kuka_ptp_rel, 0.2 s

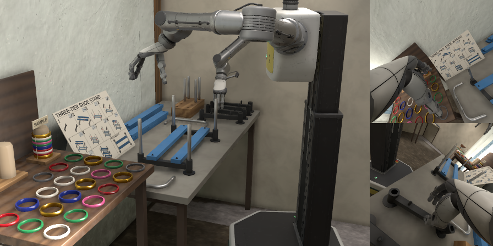R joints -6 90 -35 102 130 -46 -101, 317 -533 90, 0 0 -100, 19 98 0, 39, tips 14 23 134, 26 79 135, 7 78 135, -11 43 71. L joints 72 90 -67 109 -97 50 -151, 595 320 434, 7 -2 -100, -97 25 -7, 104, tips 9 10 133, 25 -112 135, 6 -113 135, -11 -113 131. Torso joints 742. Base. Camera 355 2009 809, 6 -95 -31, -100 -7 0

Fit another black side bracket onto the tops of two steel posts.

R: PTP_REL {A1 0.17, A2 -0.72, A3 -0.21, A4 -0.58, A5 -0.50, A6 -0.12, A7 -0.07}
R: GRIP(39.3)
